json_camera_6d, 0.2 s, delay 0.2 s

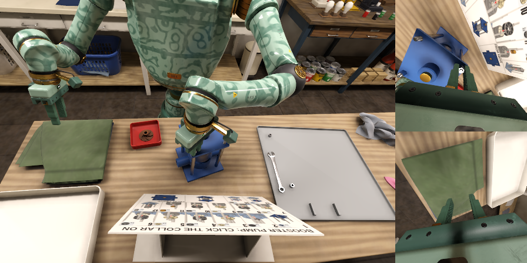R -450 -46 595, -15 82 56, 14 57 -81, 38. L -8 53 538, -8 58 81, -68 57 -47, 12. Base. Camera 660, 8 -59 -81
{"right": {"position": [-0.450, -0.046, 0.595], "rotation": [0.979, 0.040, 0.198, 0.140, 0.574, -0.807], "gripper": 0.038}, "left": {"position": [-0.008, 0.053, 0.538], "rotation": [0.733, 0.582, -0.352, -0.676, 0.566, -0.472], "gripper": 0.012}, "base": [0.000, 0.000, 0.000]}

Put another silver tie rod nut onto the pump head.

{"right": {"position": [-0.451, -0.046, 0.595], "rotation": [0.979, 0.039, 0.198, 0.140, 0.574, -0.807], "gripper": 0.038}, "left": {"position": [-0.010, 0.053, 0.541], "rotation": [-0.066, 0.807, -0.587, -0.995, -0.099, -0.025], "gripper": 0.000}, "base": [0.000, 0.000, 0.000]}
